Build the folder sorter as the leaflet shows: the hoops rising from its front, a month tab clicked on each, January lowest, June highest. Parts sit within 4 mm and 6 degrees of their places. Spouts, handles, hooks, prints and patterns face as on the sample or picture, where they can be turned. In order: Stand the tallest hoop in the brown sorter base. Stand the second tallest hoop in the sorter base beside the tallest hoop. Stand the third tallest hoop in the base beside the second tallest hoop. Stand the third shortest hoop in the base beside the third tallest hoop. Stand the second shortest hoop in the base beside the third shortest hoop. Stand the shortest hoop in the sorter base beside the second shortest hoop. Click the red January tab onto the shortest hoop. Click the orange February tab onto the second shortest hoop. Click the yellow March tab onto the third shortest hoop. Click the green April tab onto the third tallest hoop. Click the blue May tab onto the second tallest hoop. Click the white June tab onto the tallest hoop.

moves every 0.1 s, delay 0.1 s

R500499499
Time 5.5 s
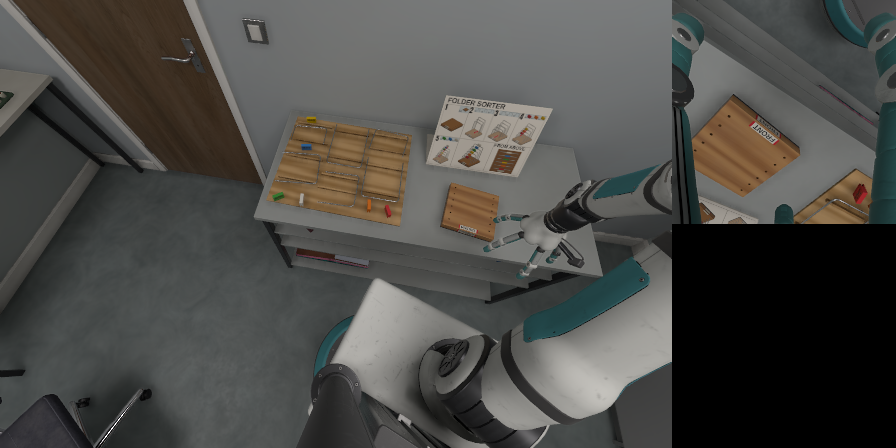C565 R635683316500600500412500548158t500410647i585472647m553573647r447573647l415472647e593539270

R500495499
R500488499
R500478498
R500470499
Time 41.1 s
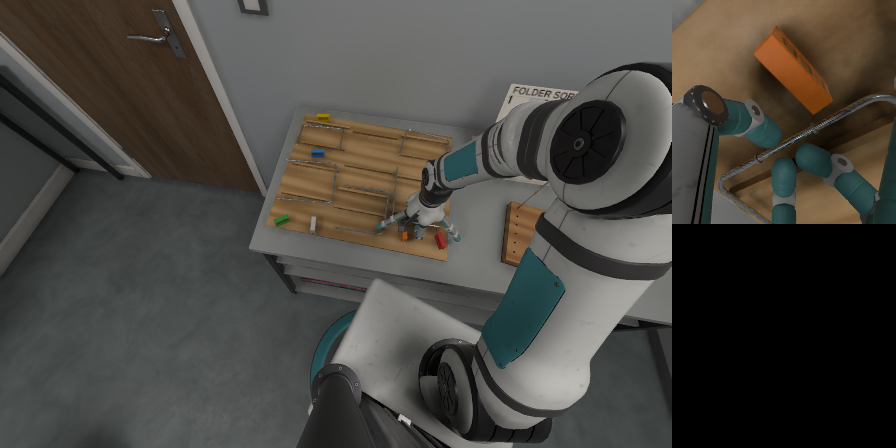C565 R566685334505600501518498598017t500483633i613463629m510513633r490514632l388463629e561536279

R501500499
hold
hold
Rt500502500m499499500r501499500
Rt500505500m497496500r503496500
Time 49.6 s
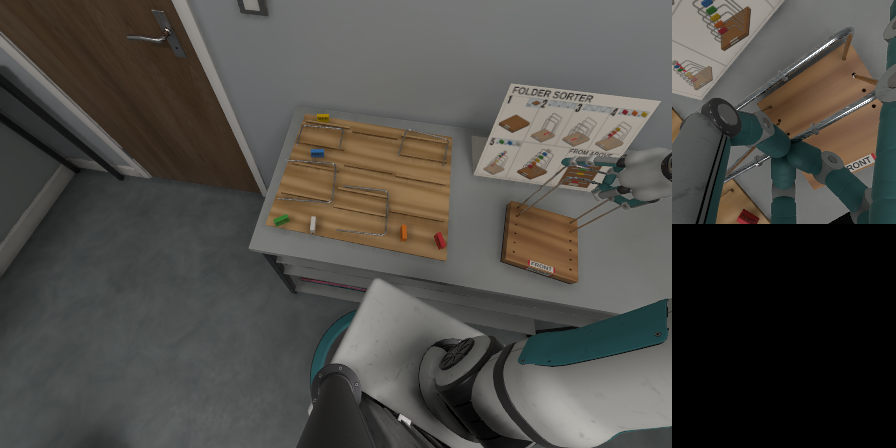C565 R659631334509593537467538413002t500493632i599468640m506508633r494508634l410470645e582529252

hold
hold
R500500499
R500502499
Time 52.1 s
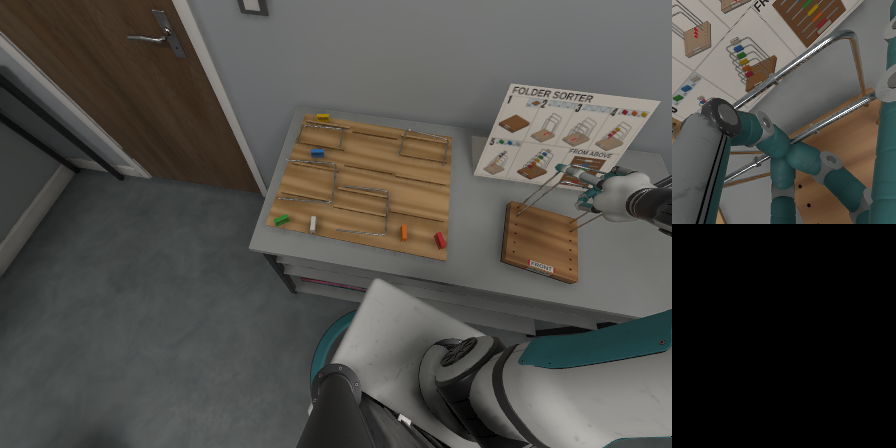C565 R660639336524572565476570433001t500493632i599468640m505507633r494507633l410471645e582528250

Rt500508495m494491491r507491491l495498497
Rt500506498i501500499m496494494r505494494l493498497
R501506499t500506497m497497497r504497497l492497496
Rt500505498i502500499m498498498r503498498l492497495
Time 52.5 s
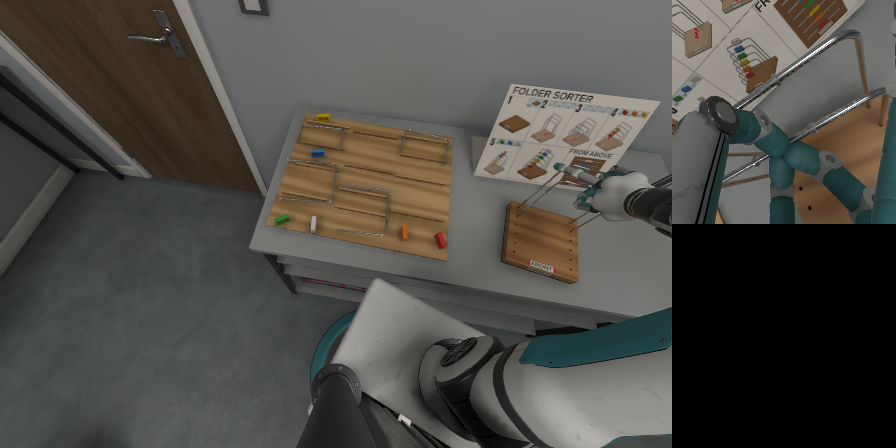C565 R660639336524572565476570433001t500491632i601467639m505506633r494506633l404469642e583528250

Ri504499497r503498497l493498495
R501507499l494498496
Ri503499497l495499497
Ri503499498l497499498
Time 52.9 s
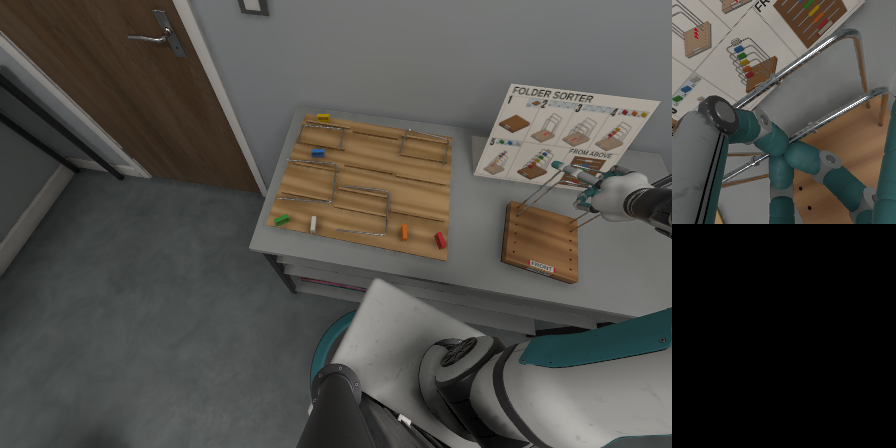C565 R660639336525571566476570433001t500491632i604467637m505506633r493506633l396466636e583528250

hold
Rl499500499
hold
Rt500504498i500500499m498498498r503499498
R502503500t500501499i500500499m499499499r501499499l501500500
R502500500t500499500i501500500m500501500r500501500l501500501
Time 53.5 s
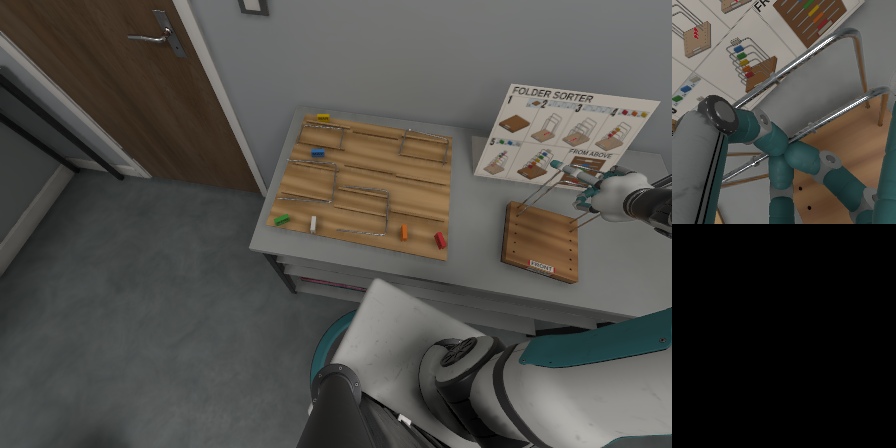C565 R660639336524572565476570433002t500490632i606466635m505506633r493506633l394466635e582528250

R501499500r500501500
Rt500499500i500500501m501501500r500501500
Rt500499500m501501500r500501500
Rt500496500m502503499r499503499
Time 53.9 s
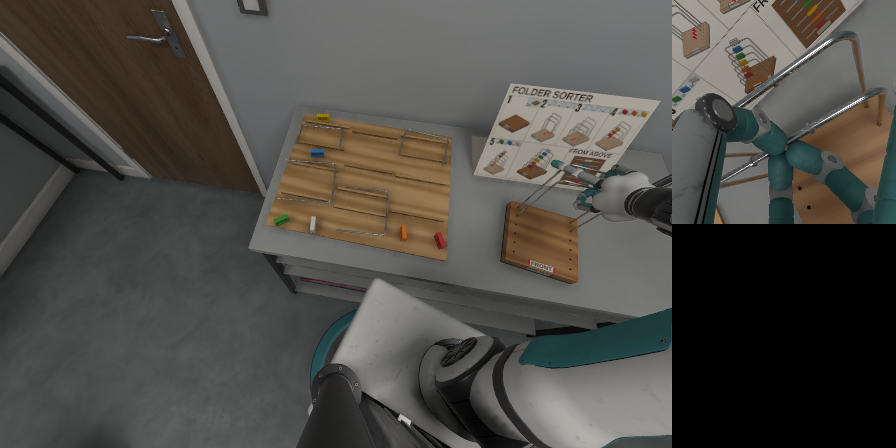C565 R660639336524572565475569432005t500489632i607466634m506507633r492507633l394466635e582528250

R500499499t500493500i501499499m504506499r497506499l498499498
Rt500495501i504498496m503505500r498505500l495498496
Rt500497500r499504500l494498495
hold
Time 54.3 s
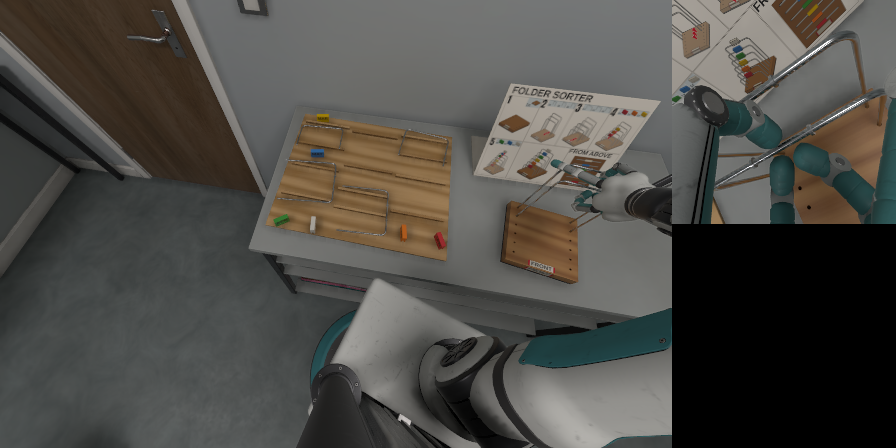C565 R660639336524572565475569432016t500483633i608465633m510512632r490512633l390464632e582528250

Rt500502500i505499496m499500500r501500500l497499497
R499498498t500503499i504499496m498499499r502498499
R498495496500499500500t500501500i504499496m499500500r501499500
R496489492l497499497
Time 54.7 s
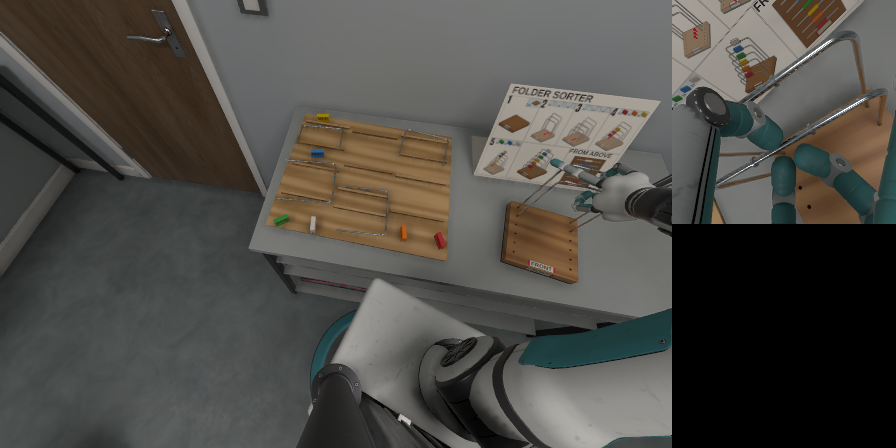C565 R660638335524572565476569432013t500485632i611464631m508512632r491512632l390464632e581528249

R492484489500498501500
R482480490500495502500
R471479494498492503500
R457482502496487503500
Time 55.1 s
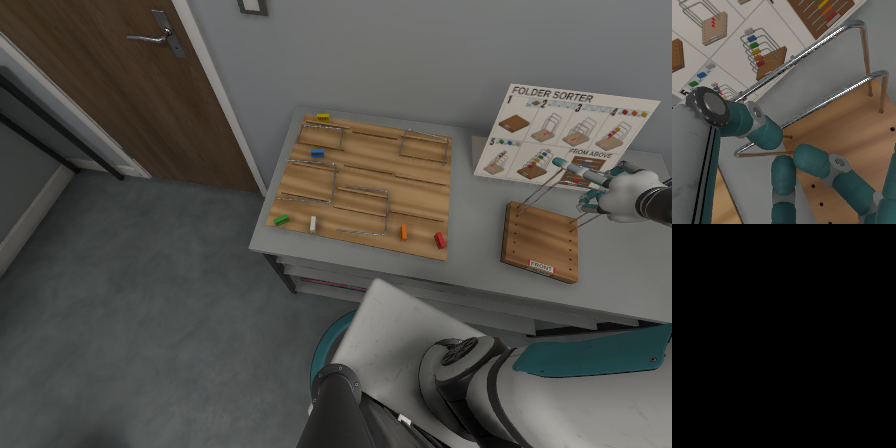C565 R652631332517573566479568430014t500485632i612464629m509512632r491512632l388464630e573526243

R447487510494483504500
R441490515492480505500
R440492517491478504500
R439495518490478503500
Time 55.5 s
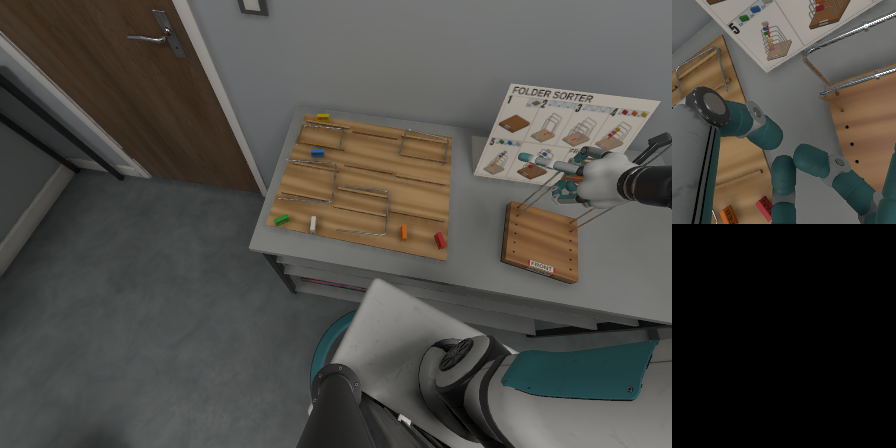C565 R627626337496581559497559419014t500485632i612464629m509512632r491512632l388463630e566524240

R439499518488478501500
R440506518488478500500
R441513518489478500500
R441518517489478499500
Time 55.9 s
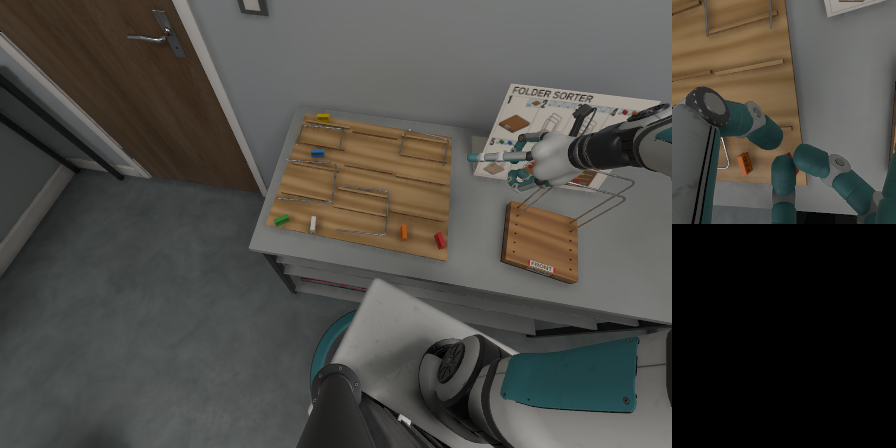C565 R600629345480590539525544413014t500485632i612464629m509512632r491512632l388463630e566525244

R441522517489478497500
R442523517490478496500
R442523516491478496500
R441523516492478495500
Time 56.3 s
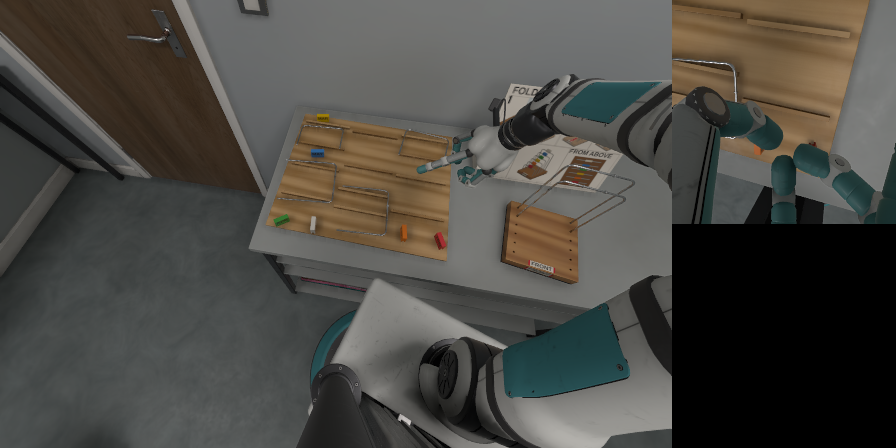C565 R574639352476596517555527421014t500485632i612464629m509512632r491512632l388463630e566527257

R441523516492479494500
R442523516493479493500
R442523516495479493500
R441523515496480492500
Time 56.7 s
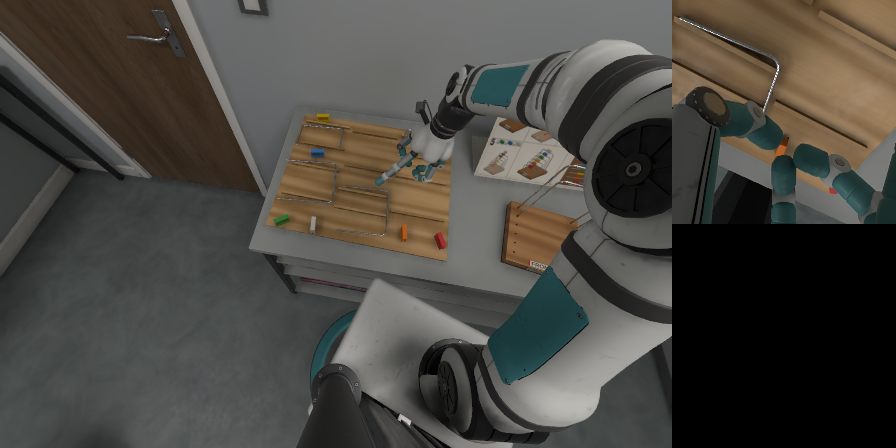C565 R549650358485599499580512441014t500485632i612464629m509512632r491512632l388463630e560533273

R441523514498481491500
R441523514499482491500
R442522515500483492500
R443523514501484492500
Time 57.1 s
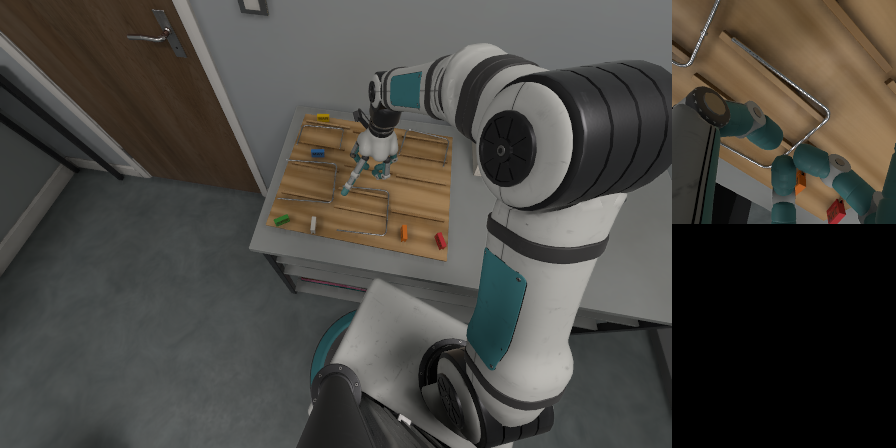C565 R523661365500600494594498465014t500485632i612464629m509512632r491512632l388463630e546543286

R447524513502485492500
R457523510502488494500
R469520507502492496500
R484514503502496498500
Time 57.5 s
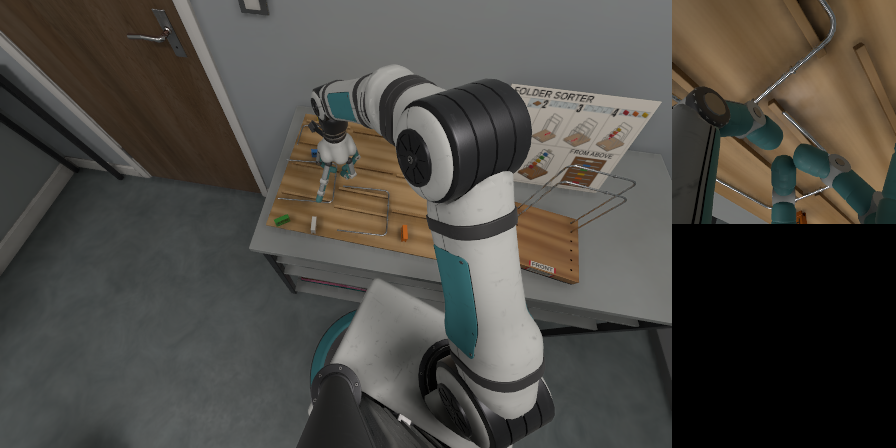C565 R505671370512599497598488483014t500485632i612464629m509512632r491512632l388463630e533554294

R494509500502498499500
R499503499
R500500499
hold
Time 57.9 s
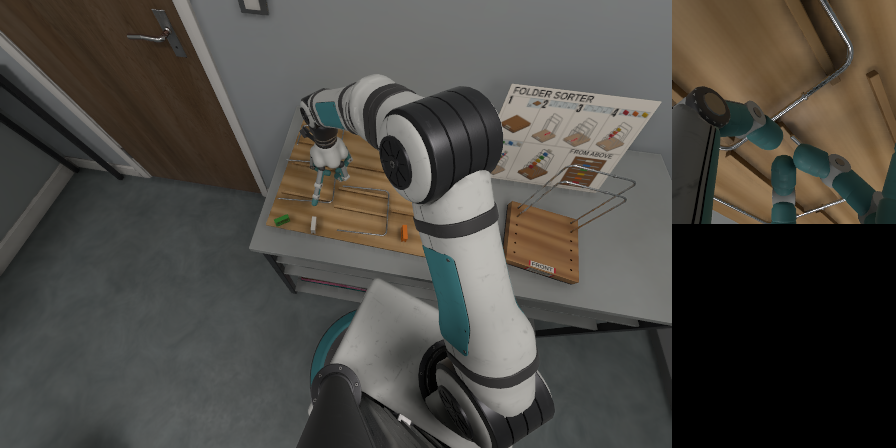C565 R503674371512599498598487484014t500485632i612464629m509512632r491512632l388463630e532555295

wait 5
R501499499
hold
hold
hold
R501502498
R501507499
R501514499500500501500
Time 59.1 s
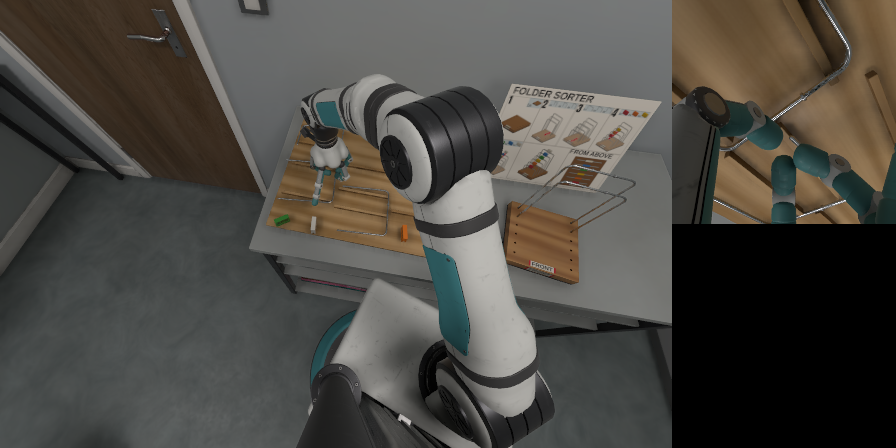C565 R503675371512599498598487484014t500485632i612464629m509512632r491512632l388463630e531556295

R501518500
R502518499
R501515499500500500500
R501510498
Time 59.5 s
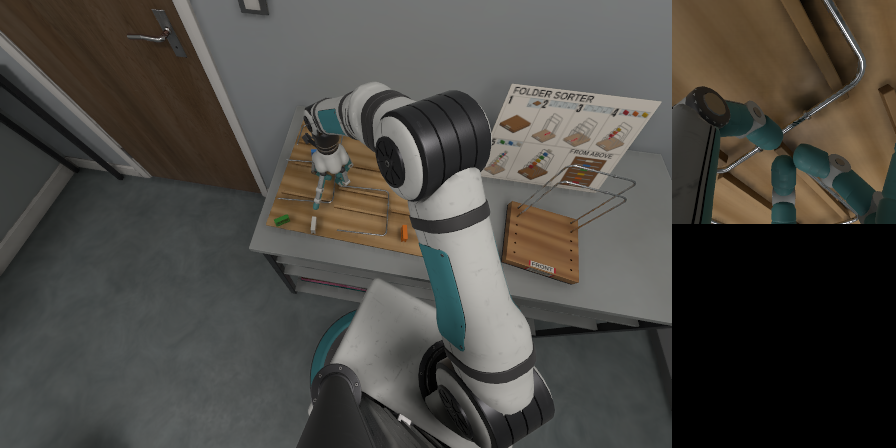C565 R503683371512599498598488484014t500485632i612464629m509512632r491512632l388463630e531560298

R500505499
hold
hold
hold
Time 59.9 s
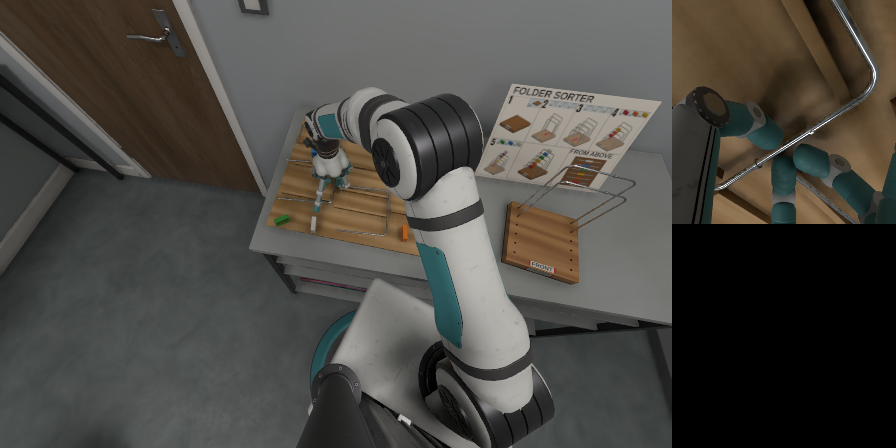C565 R503685371512599498598488484014t500485632i612464629m509512632r491512632l388463630e530561299

Rt500503500m498497500r502497500l499500499
Rt500505500m498496500r503496500
Rm497496500
Rt500505500m497496500r503496500
Rt500505500m497496500r503496500
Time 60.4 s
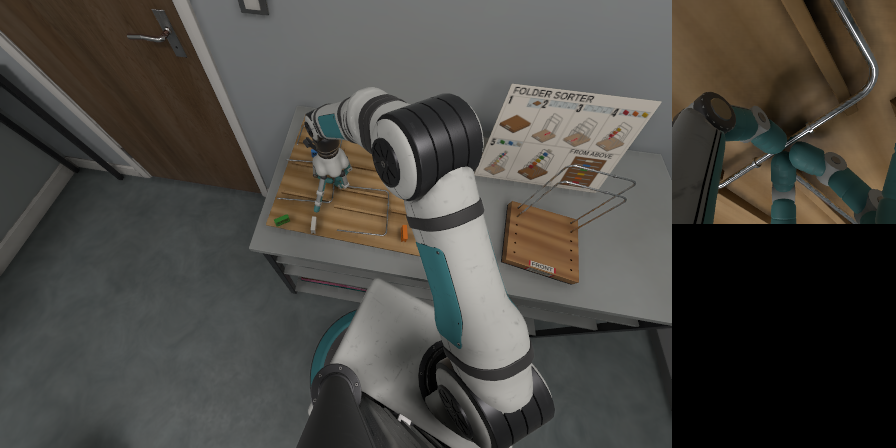C565 R503685371512599498598488484005t500490632i612464629m507509633r493509633l389464631e530560299

Rt500505500m496495500r504495500
Rt500501500m496496501r502499499
Rt500502498i499500501m497498497r503497496l499500499
Rt500504495i496501504m497497494r504496494l502500501
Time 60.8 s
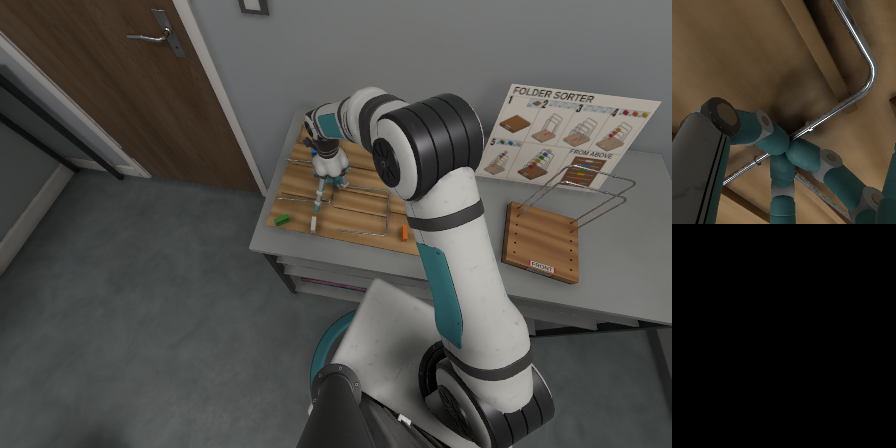C565 R503685371512599498598488484002t500491634i612464629m506506635r493507635l389464631e530560299

Rt500506495i494502505m496497494r505495494l505501504
Rt500505495i494502505l506502505
Rt500505496i494502505m496496495l505502504
Ri494502505l503501502
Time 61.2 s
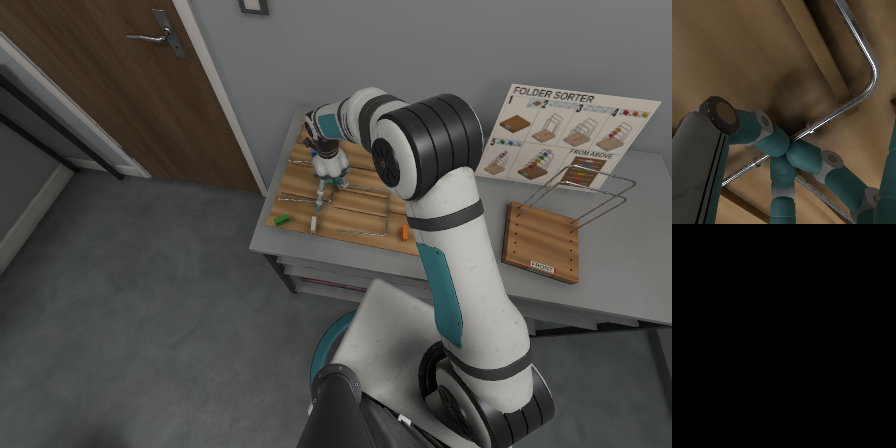C565 R503685371512599498598488484002t500492632i606465635m506507633r493508634l398467638e530560299

Ri494502504l502501501
Ri494502504
R500497499i494502504
R500495499i493502504l498499499
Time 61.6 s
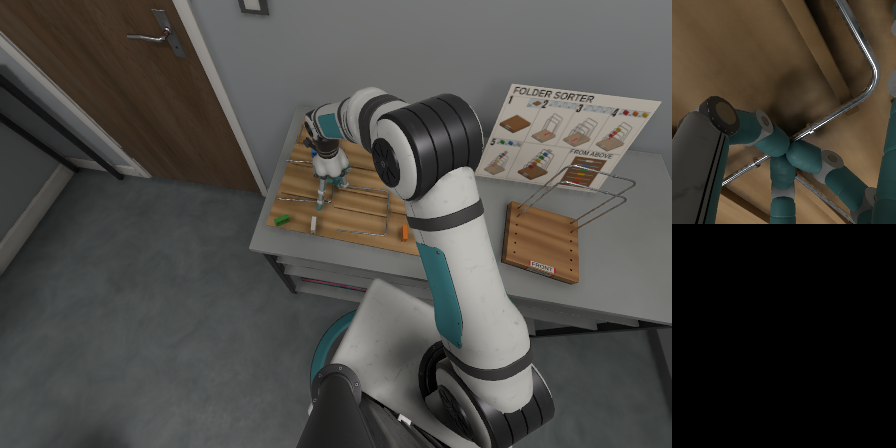C565 R503685371512599498598488484002t500492632i599468640m506507633r493508634l403469642e530560299

R499486499501501503500
R496473499501501507500i495502503
R491461501502500512500i495502502
R484454501502500518500
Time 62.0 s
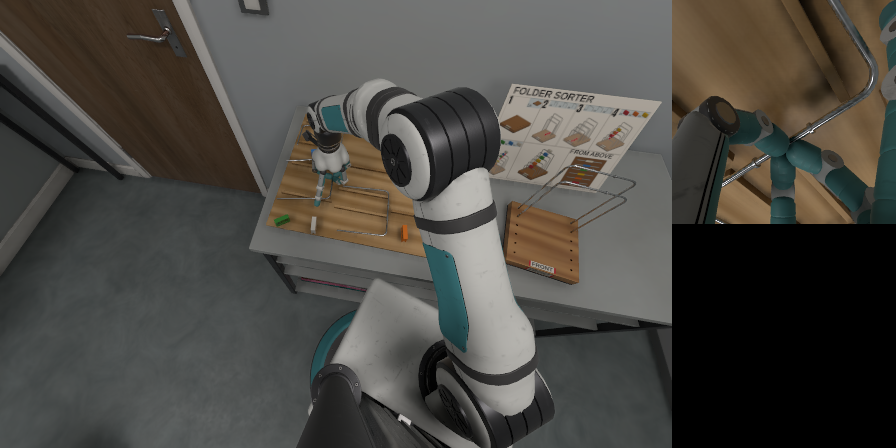C565 R501675371502600499599498484002t500492632i593470644m507507633r494508633l402468641e534554294

R478452501502500522500
R472454501502500524500i498500501
R469457502502500524500
R469459503502500522500
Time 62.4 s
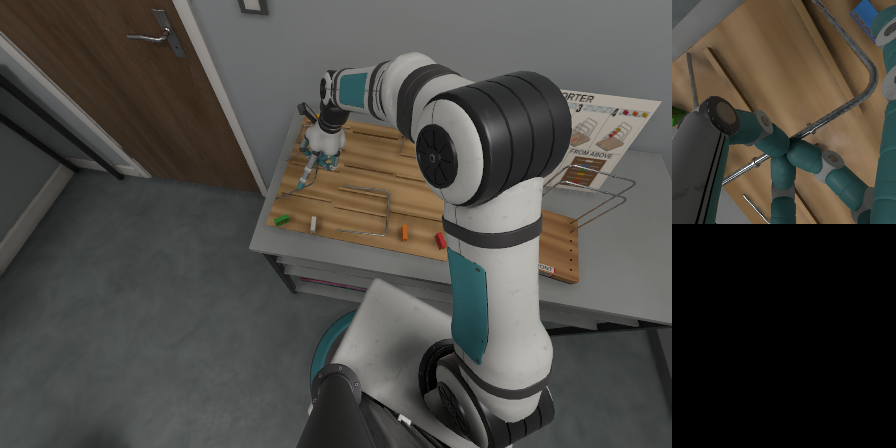C565 R488655373468595502593532484002t500492632i589471645m507507633r494508633l401468641e540545288

R476458502502500519500
R487456500502500515500
R496461498501500510500
R499471498500500506500
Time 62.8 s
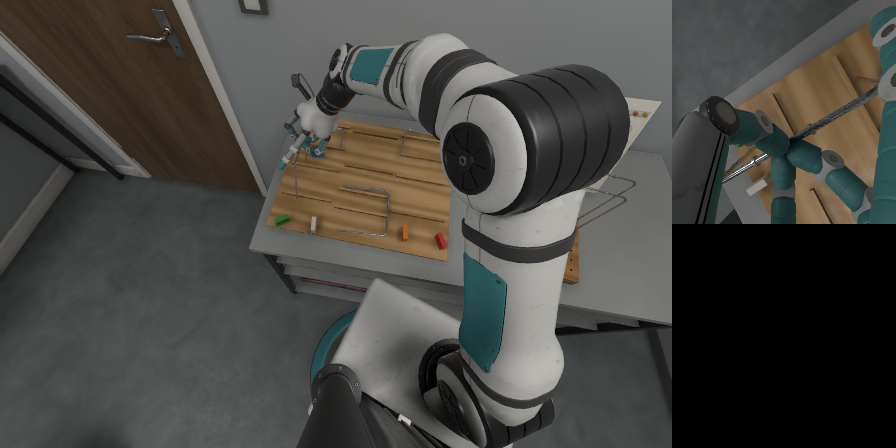C565 R481637373448586505584552485002t500492632i589471645m507507633r494508634l401468641e543541283

R500483499500500504500
hold
hold
hold
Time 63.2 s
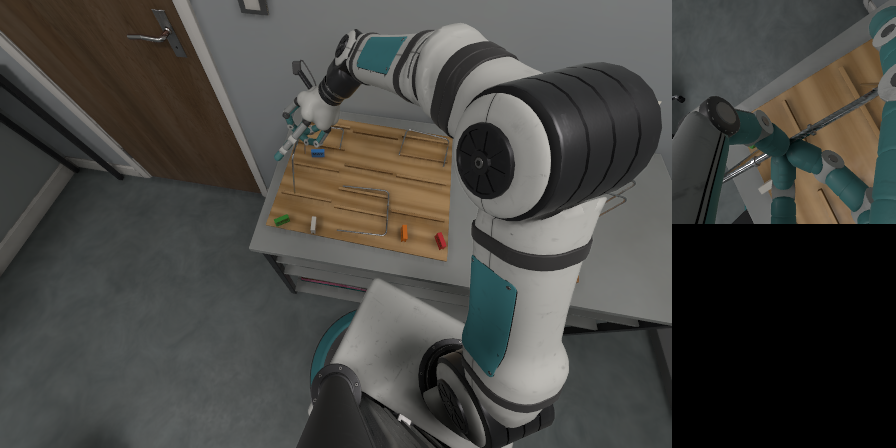C565 R480633373445584505582555485002t500492632i589471645m507507633r494508634l401468641e544540282

hold
R507498496500502500500t500506495i501500500m494495495r505494494
R516497493500505500500t500509492i502500499m492493492r507491491
R529494489500509499500i501500500m492492492
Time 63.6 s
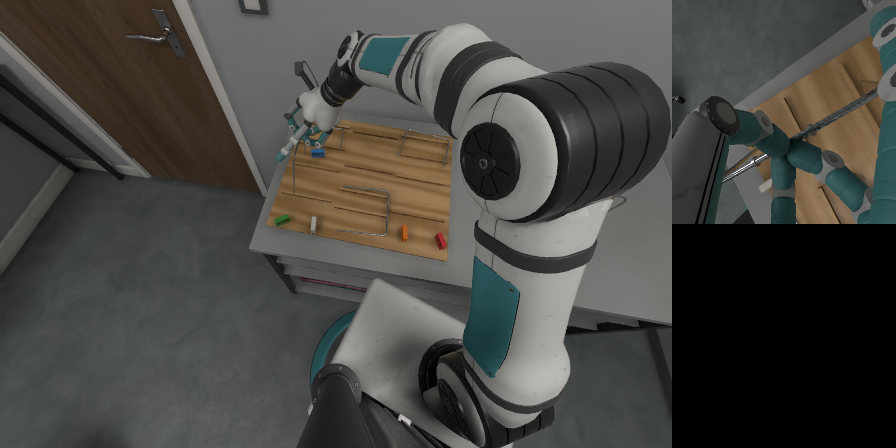C565 R484633372446584506582555482002t500492632i590471645m506507633r494508633l401468641e546538279

R541493485499513499500t500510492
R553493481498517499500i499500500
R559493479498519499500
R561492478498520498500
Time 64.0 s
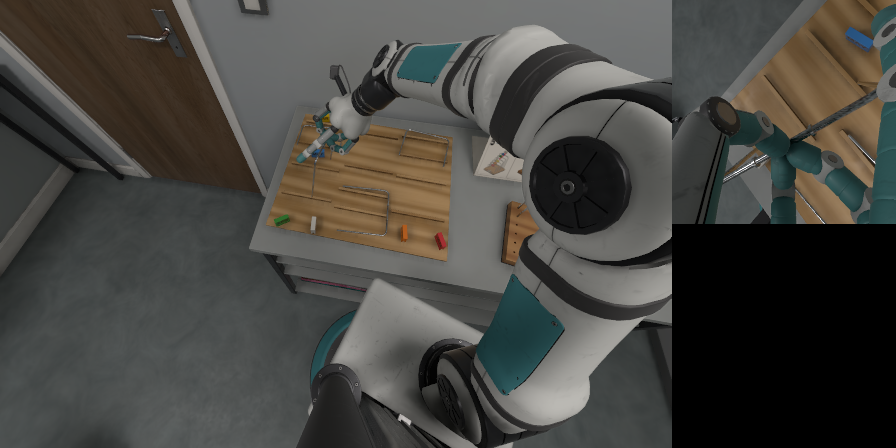C565 R505631366449584517576553462002t500492632i589471645m506507633r494508633l401468641e554530266

R562492478498520498500
R562492478498520498500
R562492478498520498500
R562492478498520498500
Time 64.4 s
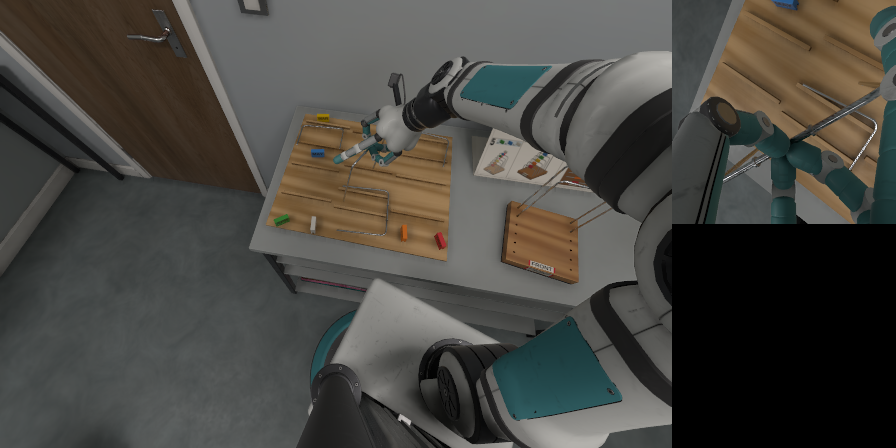C565 R532628357458586529561551439002t500492632i589471645m506507633r494508634l401468641e560525249

R562492478498520498500
R562493478498519498500
R562494479498519498500
R562496479498519498500
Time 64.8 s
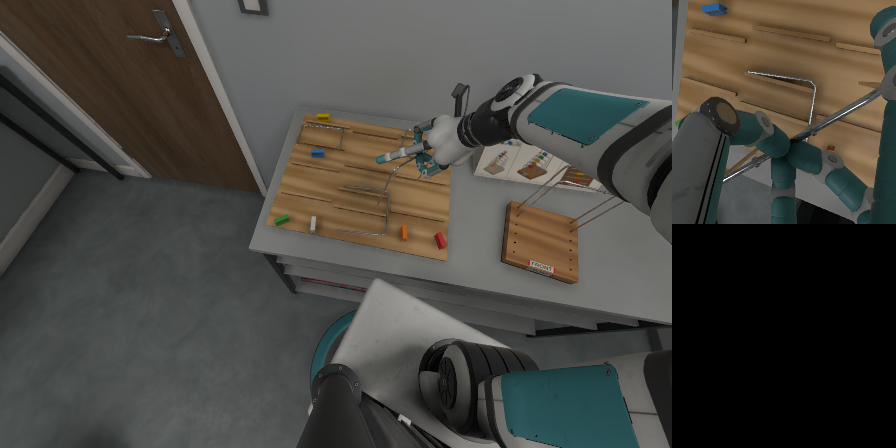C565 R559625348469587538542548423002t500492632i589471645m506507633r494508634l401468641e560524236

R562498479498519499500
R562501479498517499500
R563503480498516498500t500509492r508490490
R563505480498516498500
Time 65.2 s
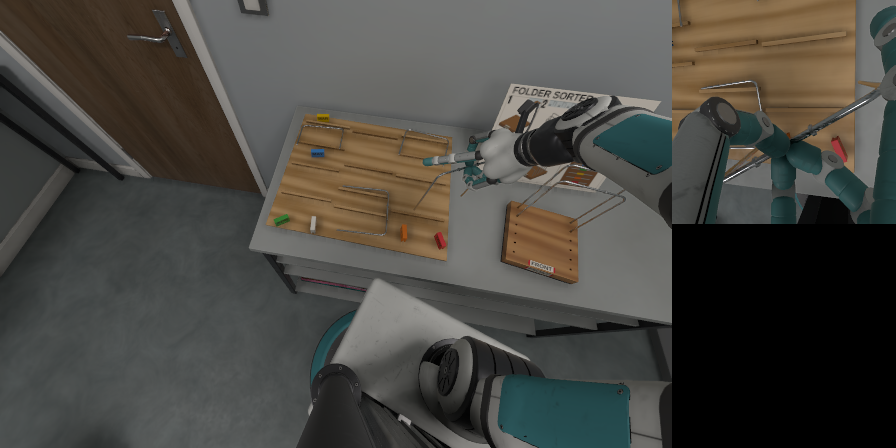C565 R583625341479588542523546414002t500492632i589471645m506507633r494508634l401468641e559524232

R563505479498517498500
R563505479498517498500
R563505480498516498500
R563505480498516498500
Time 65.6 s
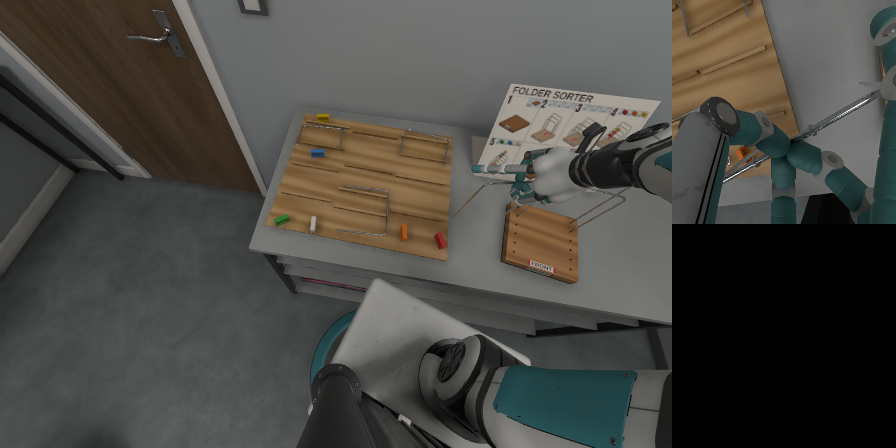C565 R613628331493590544499544410002t500492632i589471645m506507633r494508634l401468641e561524235

R563505480498516498500
R563505480498516499500
R561505481498516499500
R555506486499514498500
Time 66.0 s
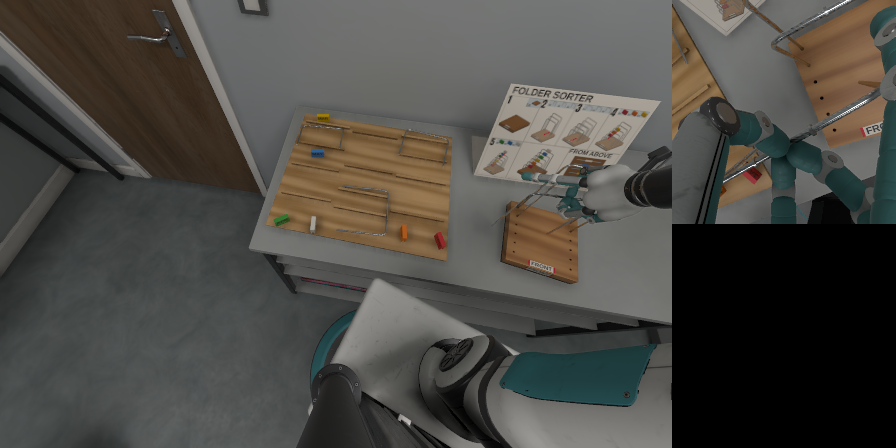C565 R640631322504591542478541412002t500492632i589471645m506507633r494508634l401468641e568525241

R546507493499511498500
R532507502499507499500
R520506508499504499500
R510504508
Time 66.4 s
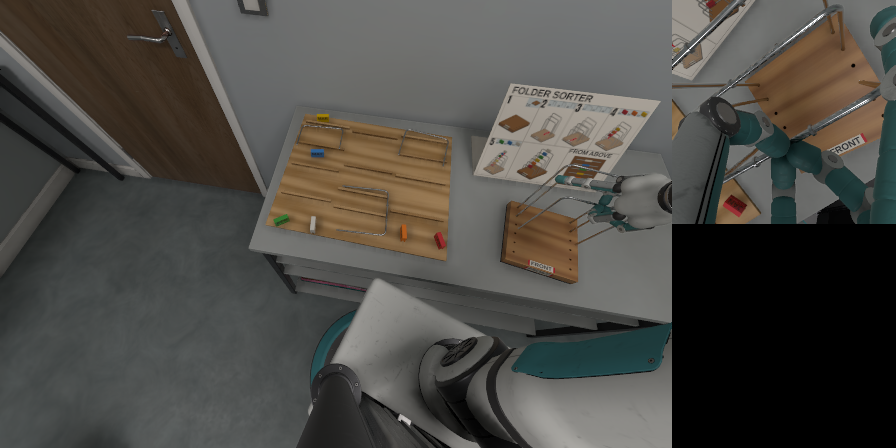C565 R655634322510591540468541414002t500492632i589471645m506507633r494508634l401468641e577527246

R504502506
hold
R500499500
hold
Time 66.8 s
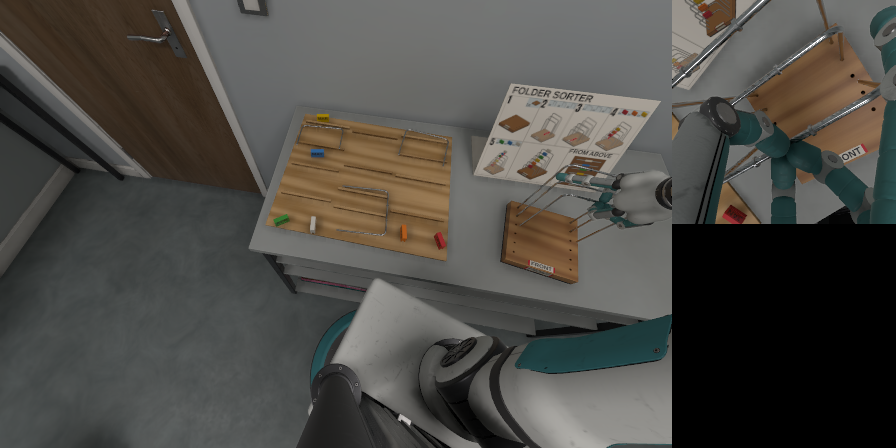C565 R656635324510591539468541414002t500492632i589471645m506507633r494508634l401468641e578527247

hold
hold
hold
R499499499
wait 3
R500500500m493492493r509490489
R500502502
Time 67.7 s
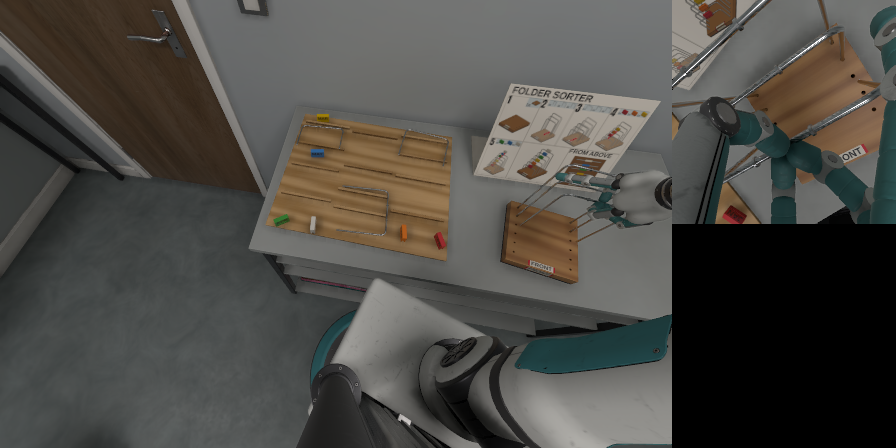C565 R656635324511591539468541414002t500492632i589471645m506507633r494508634l401468641e578527248

R501504504
R501505505500501500500
R501504504
R501502503
